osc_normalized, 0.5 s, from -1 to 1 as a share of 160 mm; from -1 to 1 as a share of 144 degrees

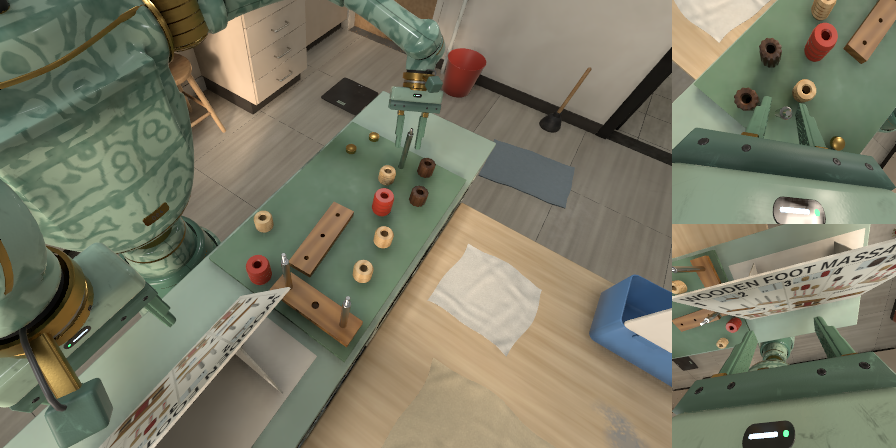R 475 -181 1191, 0 0 -100, 0 -100 0, 80. L 486 472 978, 28 -47 -83, -86 -50 0, 35. Base. Camera 678 -137 1552, -29 47 -84, 82 58 4

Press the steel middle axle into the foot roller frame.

[0.000, 0.000, 0.000, 0.000, 0.000, 0.000, -0.45, 0.002, -0.004, 0.091, 0.000, 0.000, 0.000, 1.00, 0.000, 0.000, 0.000]
